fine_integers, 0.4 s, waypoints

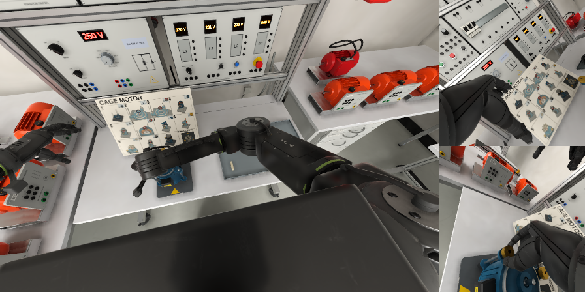R 358 216 181, -1 0 -100, 64 76 0, 10, tips 9 24 105, 15 55 105, 6 38 58, -9 34 52, -18 33 47. L 430 382 337, 38 -18 -91, -82 38 -42, 81, tips 13 10 103, 18 -89 104, 3 -90 105, -11 -90 102, -24 -88 86. Base. Camera 118 -11 721, 49 -10 -86, -20 -98 0
35848,21593,18084,-10758,-29450,1,967,868,2388,10479,1464,5465,10475,556,3765,5836,-855,3420,5243,-1761,3348,4741,42961,38200,33703,-15418,24120,-5308,8060,1267,1034,10331,1775,-8902,10426,332,-8951,10526,-1055,-9013,10209,-2363,-8788,8574,0,0,0

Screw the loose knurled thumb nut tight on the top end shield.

35818,21597,18112,-10768,-29447,6,1567,1334,1948,10499,1156,6068,10531,554,3763,5754,-860,3417,5235,-1726,3351,4758,42941,38193,33711,-15419,24120,-5312,8060,1264,1029,10332,1776,-8898,10427,332,-8947,10526,-1057,-9014,10208,-2364,-8786,8575,-18,8,1
